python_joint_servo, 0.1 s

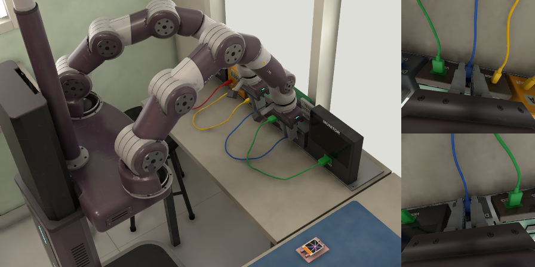R joints 0 42 11 91 -1 26 2, 545 -194 854, 18 -1 -98, 3 100 0, 16. L joints -26 46 19 67 -2 37 26, 550 -44 855, 18 -6 -98, 3 100 -6, 16. Torso joints 660. Base. Camera -346 -1136 2051, 39 63 -68, 81 -58 -7
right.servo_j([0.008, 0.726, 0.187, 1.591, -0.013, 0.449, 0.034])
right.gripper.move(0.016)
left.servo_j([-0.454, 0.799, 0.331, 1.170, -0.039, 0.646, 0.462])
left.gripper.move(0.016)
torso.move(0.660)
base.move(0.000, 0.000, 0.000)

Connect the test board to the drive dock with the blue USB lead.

right.servo_j([0.009, 0.722, 0.189, 1.596, -0.011, 0.447, 0.032])
right.gripper.move(0.032)
left.servo_j([-0.456, 0.796, 0.333, 1.175, -0.040, 0.645, 0.464])
left.gripper.move(0.032)
